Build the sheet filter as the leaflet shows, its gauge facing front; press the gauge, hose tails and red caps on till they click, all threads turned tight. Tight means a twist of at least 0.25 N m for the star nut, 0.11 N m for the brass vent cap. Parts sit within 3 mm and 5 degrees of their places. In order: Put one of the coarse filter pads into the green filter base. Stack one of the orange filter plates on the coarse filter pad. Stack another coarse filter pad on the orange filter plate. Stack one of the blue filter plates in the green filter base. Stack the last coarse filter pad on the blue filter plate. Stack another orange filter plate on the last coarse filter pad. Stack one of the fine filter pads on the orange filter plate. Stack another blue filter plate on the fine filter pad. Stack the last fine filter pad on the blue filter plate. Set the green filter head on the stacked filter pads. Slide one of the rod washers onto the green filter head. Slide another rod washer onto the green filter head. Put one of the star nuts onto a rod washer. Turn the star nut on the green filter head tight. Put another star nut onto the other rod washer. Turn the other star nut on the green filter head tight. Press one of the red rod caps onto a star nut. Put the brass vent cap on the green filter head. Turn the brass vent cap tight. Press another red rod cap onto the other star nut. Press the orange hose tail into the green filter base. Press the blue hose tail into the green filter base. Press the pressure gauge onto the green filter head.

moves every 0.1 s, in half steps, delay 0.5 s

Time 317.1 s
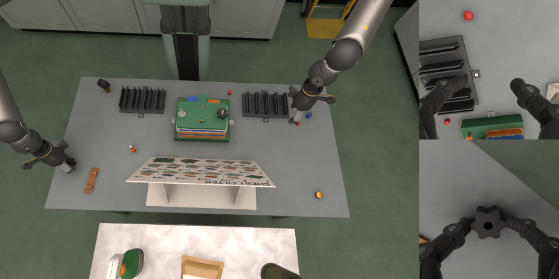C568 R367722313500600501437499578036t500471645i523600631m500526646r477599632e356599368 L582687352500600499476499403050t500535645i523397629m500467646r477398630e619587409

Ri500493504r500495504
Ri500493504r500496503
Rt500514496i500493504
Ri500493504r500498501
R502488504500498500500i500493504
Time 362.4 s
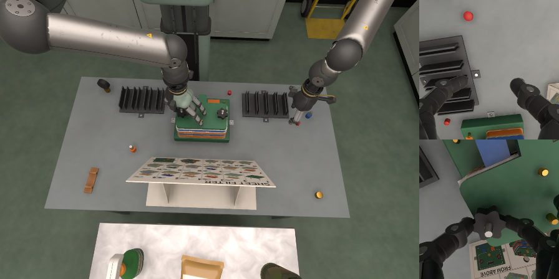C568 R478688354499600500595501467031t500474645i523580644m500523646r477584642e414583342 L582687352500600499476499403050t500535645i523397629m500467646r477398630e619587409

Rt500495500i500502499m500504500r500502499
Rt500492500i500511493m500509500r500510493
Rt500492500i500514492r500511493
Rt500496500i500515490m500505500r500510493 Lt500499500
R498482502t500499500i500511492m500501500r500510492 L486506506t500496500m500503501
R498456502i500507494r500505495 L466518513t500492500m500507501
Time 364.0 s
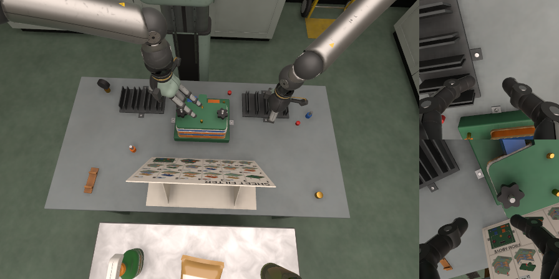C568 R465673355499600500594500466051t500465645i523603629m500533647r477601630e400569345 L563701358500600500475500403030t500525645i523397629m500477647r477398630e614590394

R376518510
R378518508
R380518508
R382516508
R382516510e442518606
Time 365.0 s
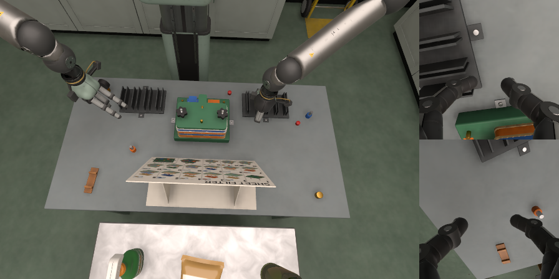C568 R400682357501600500594499466051t500465645i523602629m500533647r477602630e340579387 L554706361500600500473500404027t500524645i523397629m500478646r477397629e611593387

R454504504e497508524
R482500503e500502506
Re502500496
hold
hold
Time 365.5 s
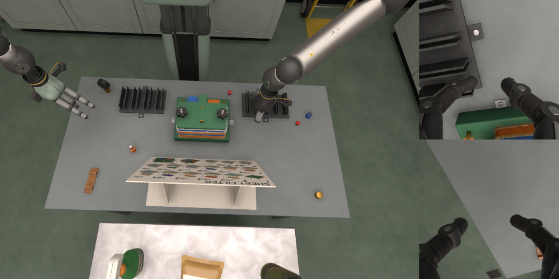C568 R370687359501600500594499466051t500465645i523602629m500533647r477602630e330585413 L554706361500600500473500404027t500524645i523397629m500478646r477397629e611594387

B500504500
B500515500
B500529499
B500542499
B500552500
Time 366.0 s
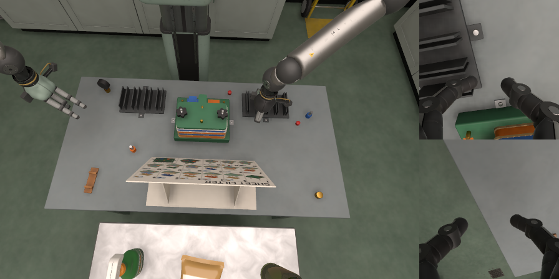C568 R364688359500600500594500466051t500465645i523602629m500533647r477602630e330587417 L554706361500600500473500404027t500524645i523397629m500478646r477397629e611593387

B500559500
B500559499
B500556499
B500549499
R492502502 B500539500
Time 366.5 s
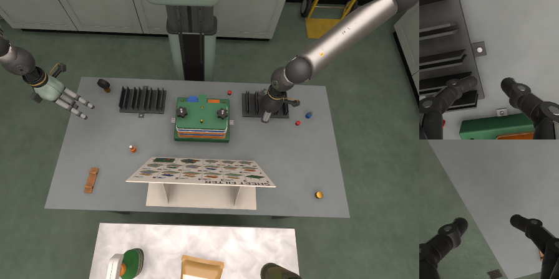C568 R374688359501600500594499466051t500465645i523602629m500533647r477602630e341586416 L564706360500600500473500404027t500524645i523397629m500478646r477397629e622593387

B500526500
B500513500
hold
hold
L496498502
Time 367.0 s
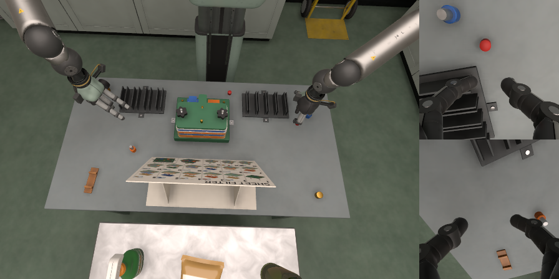C568 R407687359500600500594500466051t500465645i523602629m500533647r477602630e372587416 L597707359499600500473499404027t500524645i523397629m500478646r477397629e653593385

hold
hold
hold
hold
hold
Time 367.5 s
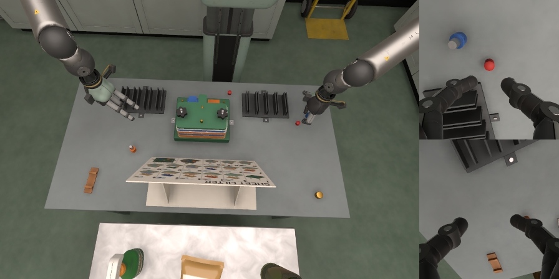C568 R413688358500600500594500466051t500465645i523602629m500533647r477602630e379587416 L603706359500600500473500404027t500524645i523397629m500478646r477397629e660593385

hold
L498512502
L498528502
L498538502
L498538502
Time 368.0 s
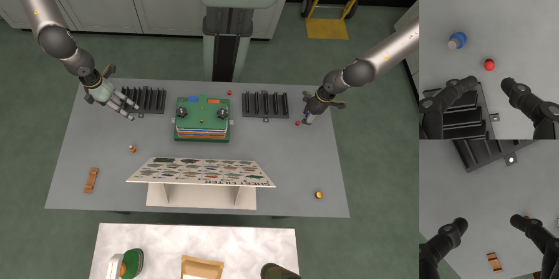C568 R413688358500600500594500466051t500465645i523602629m500533647r477602630e379587416 L603706359499600500473500404027t500524645i523397629m500478646r477397629e660593385

L498536502
L498534502
L498528502498500500500
L502524502
L502514504
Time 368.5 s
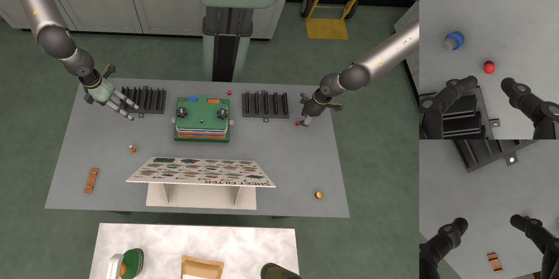C568 R413688358500600500594500466051t500465645i523602629m500533647r477602630e379587416 L602712359500600500473500404027t500524645i523397629m500478646r477397629e658596383

L500504502
hold
hold
Lt500499500m500501500
Lt500495500m500504500
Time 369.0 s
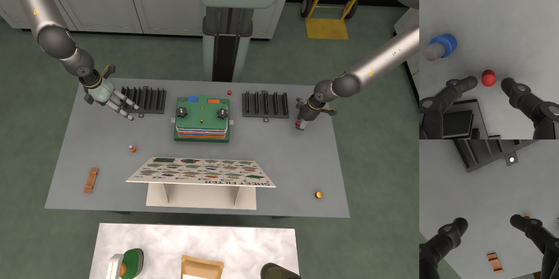C568 R413688358500600500594500466051t500465645i523602629m500533647r477602630e379587416 L602721359500600499473499404027t500524645i523397629m500478646r477397629e656600380

Lt500492500m500508500
Lt500495500m500504500
Lt500495500m500504500
Lt500498500
Lt500489496i500503503m500518493r500503502
Lt500478489i500506505m500534481r500506505
Lt500471483i500506505m500542471r500506505
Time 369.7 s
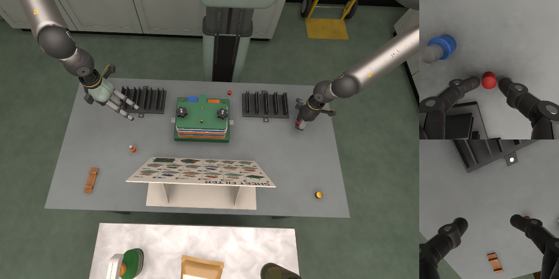C568 R413688358500600500594500466051t500465645i523602629m500533647r477602630e379587416 L602721359500600499473499404018t500519645i523397629m500483646r477397629e656601380

Lt500473485i500506505m500538475r500506505
Li500506505r500506505
Li500506505r500507505
Li500507505m500539475r500507504
L500496502r500507504
L500478502r500507504
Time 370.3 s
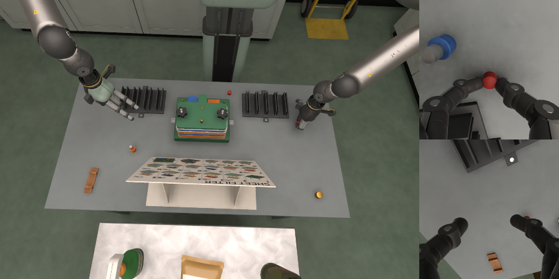C568 R413688358500600500594500466051t500465645i523602629m500533647r477602630e379587416 L602721359500600499473499404011t500515644i523402633m500487645r477402633e656601380

L498458500i500502501r500507504
L482440499i500503501r500507504
L462430499502500498500i500503502r500507503e487472470
L432436497502502498500i500504502e464478439
L408446494i500505503e441488418
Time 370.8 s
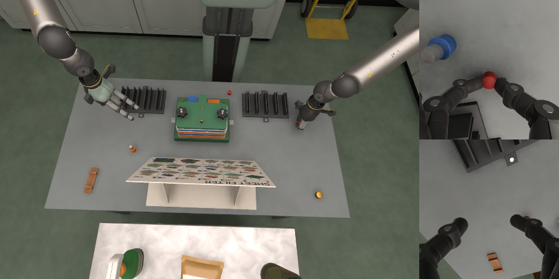C568 R413688358500600500594500466051t500465645i523602629m500533647r477602630e379587416 L602721360500600499473499404010t500515644i523410639m500487645r477412640e656601380

L396454492502502500500i500502501e424490409
L396456492502502500500i500502501
L394456494502502500500
L396458496502502500500
L396458494502502500500e387470430
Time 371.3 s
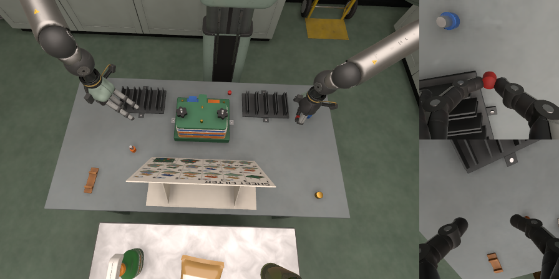C568 R413687359500600500594500466051t500465645i523602629m500533647r477602630e379587416 L593706359500600499472499404010t500515644i523414642m500487645r477422645e654595376

L398458492t500474487i500502501e384452438
L398458492502502500500e388456454
L398458494e387450466
L400458494502502500500e389452476
L402458494
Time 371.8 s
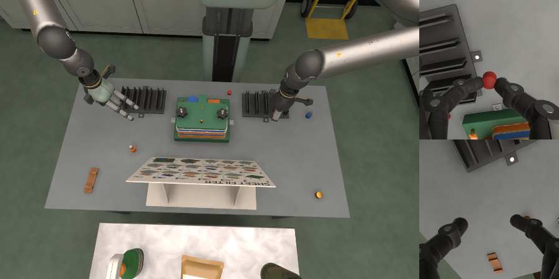C568 R413688358500600500594500466051t500465645i523602629m500533647r477602630e379587416 L564694356500600501471501404010t500515644i523418644m500487645r477422645e631592353

L408460494500502502500t500475487i500501500m500538476e406464496
L420468495e414458501
L442484496500502500500e436474502
L466502499i500502501
L488506500
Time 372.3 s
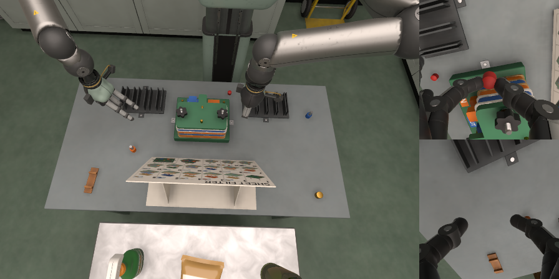C568 R413688358500600500594500466051t500465645i523602629m500533647r477602630e379587416 L535682353501600503469503405010t500515644i523419644m500487645r477422645e599579340

L500500500500500502500
hold
hold
hold
hold
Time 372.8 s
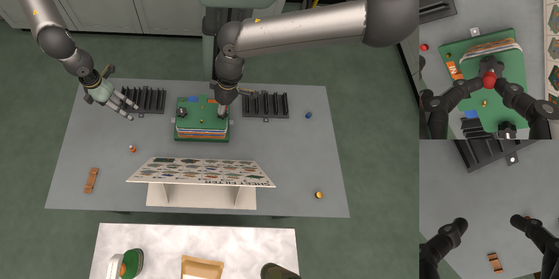C568 R412688358500600500594500466051t500465645i523602629m500533647r477602630e379587416 L515677352501600503468504405010t500515644i523421645m500487646r477422645e580572339

hold
L504500502
hold
hold
hold
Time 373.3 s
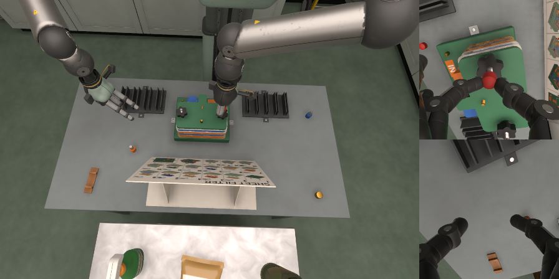C568 R413688358500600500594500466051t500465645i523602629m500533647r477602630e379587416 L515677351500600504468503405010t500515644i523422645m500487646r477422645e580572339

L500502502502500500500
L500506504504500500500
L500508504
L502506502
L502508502
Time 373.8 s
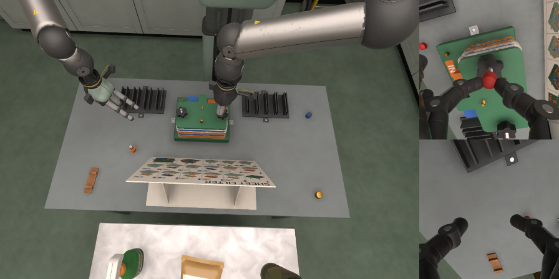C568 R413688358500600500594500466051t500465645i523602629m500533647r477602630e379587416 L515677351500600504468503405010t500515644i523422645m500487646r477422645e580572339

L502508502
L502508502
L502508502
hold
hold
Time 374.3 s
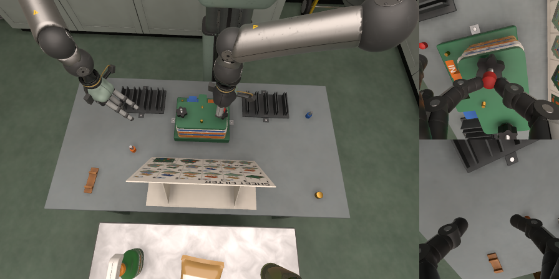C568 R413688358500600500594500466051t500465645i523602629m500533647r477602630e379587416 L515679351500600505468505406010t500515644i523422645m500487646r477422645e580574339

hold
L502506504
L502514502
L502516502
L504518502
hold
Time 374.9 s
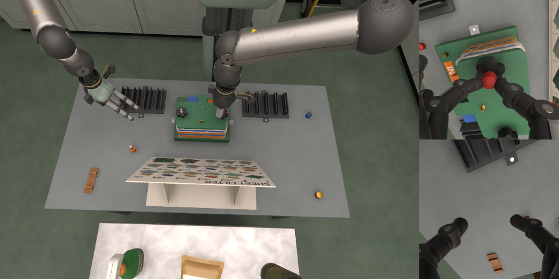C568 R413688358500600500594500466051t500465645i523602629m500533647r477602630e379587416 L515681351500600505468505406010t500515644i523422645m500487646r477422645e579575339

L504516502m500539475
hold
Lm500540474
hold
L508504502t500475487m500540473
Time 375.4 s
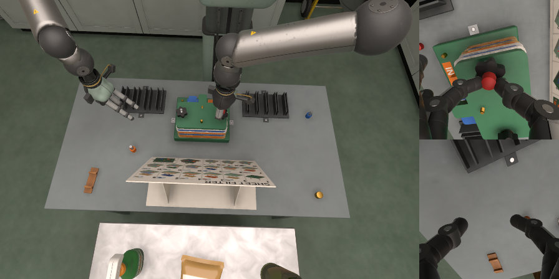C568 R413688359500600500594500466051t500465645i523602629m500533647r477602630e379587416 L515683351500600505468505405010t500514643i523422645m500486645r477422645e579577339

L508494502
L508490500
Lm500538475
hold
Lt500476488m500537476
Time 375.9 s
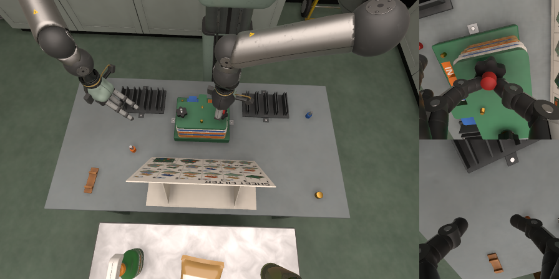C568 R413688359500600500594500466051t500465645i523602629m500533647r477602630e379587416 L514684352500600505467505406008t500513643i523422645m500487645r477422645e579577339

L508492500500500500500
Lt500487495m500520491
Lt500500499m500501500
Lt500500499m500499500
Lt500500499
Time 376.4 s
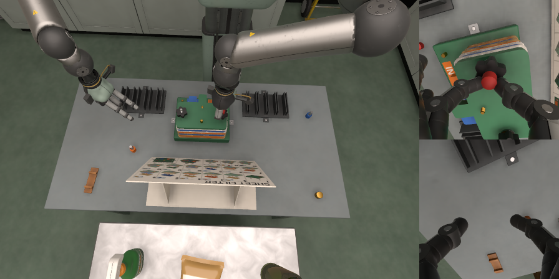C568 R413688358500600500594500466051t500465645i523602629m500533647r477602630e379587416 L514683352500600506467505406008t500514643i523422645m500488645r477422645e579577339

Lt500500499
L504498502i500498499m500500499r500498499
Lt500504500i500497499m500496499r500497499
L502498502t500507501i500486492m500494500r500486493
Lt500508501i500486492m500493500r500483491
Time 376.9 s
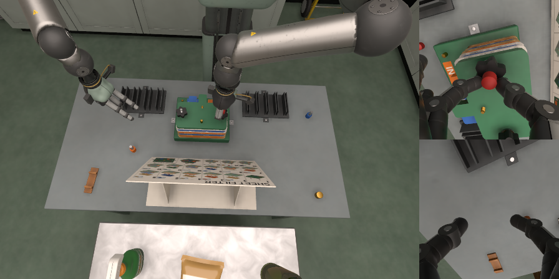C568 R413688358500600500594500466051t500465645i523602629m500533647r477602630e379587416 L514683352500600506467505406014t500516644i523422645m500485646r477422645e579577339

Lt500505501i500485490m500496501r500489493
Lt500509503i500494496m500491503r500498498
Lt500524506i500505503m500479505r500509505
Lt500541503i500516509m500461503r500514508
Lt500542499i500519510m500460499r500516508
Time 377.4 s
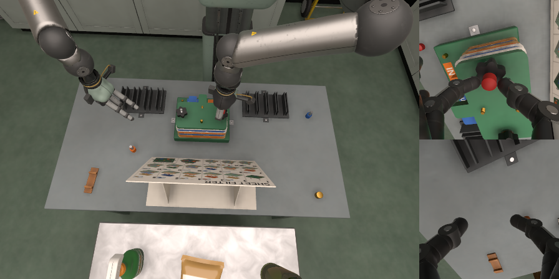C568 R413688358500600500594500466051t500465645i523602629m500533647r477602630e379587416 L515682351500600506468505406022t500521644i523415642m500481646r477415641e580577339

Lt500534495m500471497r500512506
Lm500482496
hold
Lm500495498
L502496502t500501499i500503500m500500499r500502500
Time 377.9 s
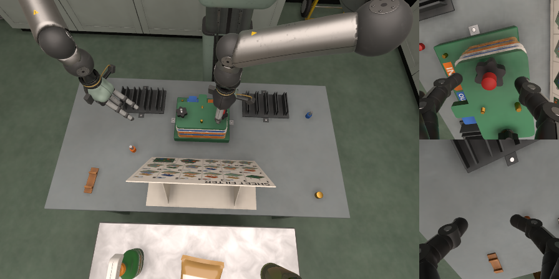C568 R413688358500600500594500466051t500465645i523602629m500533647r477602630e379587416 L515682351500600506467505406080t500549650i523415642m500451651r477417642e579577339

L502478502500498500500t500497499i500506500m500504499r500506500
L506460500500494500500t500493500i500509500m500508500r500509500
L524456487498480500500t500490500i500510500m500510500r500510500
L545466472498466500500t500490500i500510500m500510500r500510500
L568492453500458500500t500491500i500510500m500511500r500510500
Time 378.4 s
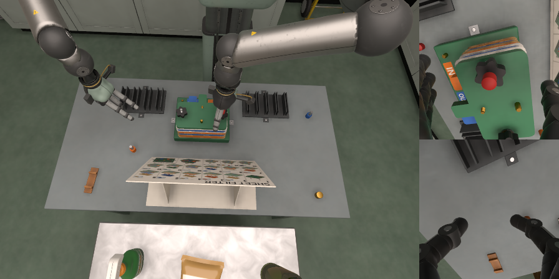C568 R413688358500600500594500466051t500465645i523602629m500533647r477602630e379587416 L515682351500600506467505406126t500574645i523425646m500427647r477426647e579577339

L584518443500456500500t500493500i500511500m500511500r500511500
L592534436498456498500t500494500i500511500m500511500r500511500e578516509
L590536436498458498500t500494499i500512500m500511500r500511500
L590536436498458498500t500493499i500512500m500511500r500511500
L590536438498458498500t500492499i500512500m500512500r500511500
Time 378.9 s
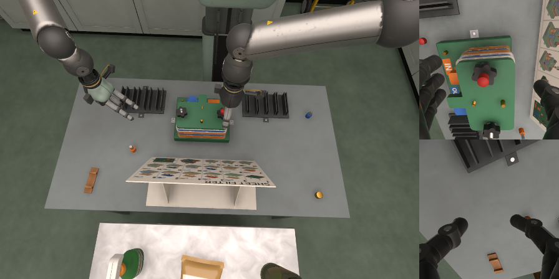C568 R413688358500600500594500466051t500465645i523602629m500533647r477602630e379587416 L521674347499600505485505401106t500563646i523439647m500440647r477439647e587572339

L590536438498460500500t500491500i500512500m500512500r500511500
L590536436498460500500t500490500i500505500m500505500r500510500
L588536437498458498500t500490500i500505500m500505500r500505500e541522514
L588536439498458498500t500490500i500503500m500503500r500504500e531518513
L588536439498460498500t500490500
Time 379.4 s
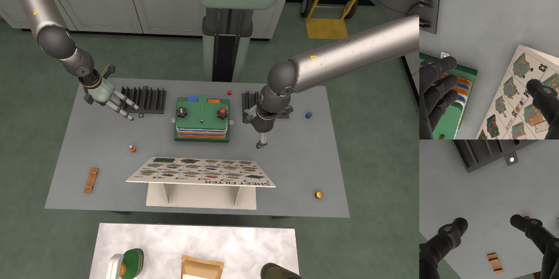C568 R413688358500600500594500466051t500465645i523602629m500533647r477602630e379587417 L545683329499600504526504404081t500554645i523456647m500456647r477455647e608577342

L588534439498460498500t500497500i500502500m500502500r500503500
L588534439496460500500t500487498i500508499m500509499r500508499
L590536438496458500500t500498500i500501500m500501500r500501500
L592536438498458498500t500498500i500501500m500501500
L588536437498458498500t500501500i500497500m500497500
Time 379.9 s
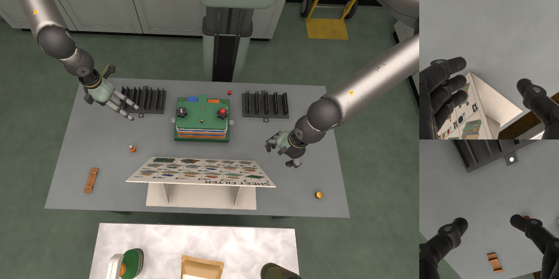C568 R413688358500600500594500466051t500465645i523602629m500533647r477602630e379587416 L570694312499600502562503421059t500542645i523465647m500465647r477466647e622583347

L582534439498460498500m500498500r500498500
L576530447498464498500
L564524455496470498500
L547518470496480498500
L525508485498490500500
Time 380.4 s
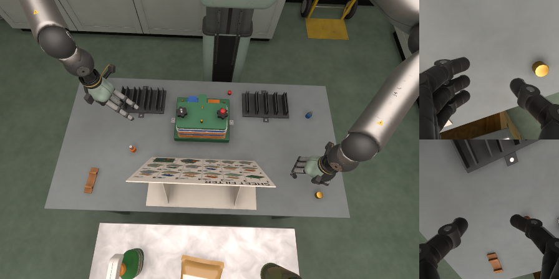C568 R413688358500600500594500466051t500465645i523602629m500533647r477602630e379587417 L595704294499600501587501451048t500535645i523469647m500469647r477469647e626591350

L508500498500496500500
hold
L500498502
hold
hold
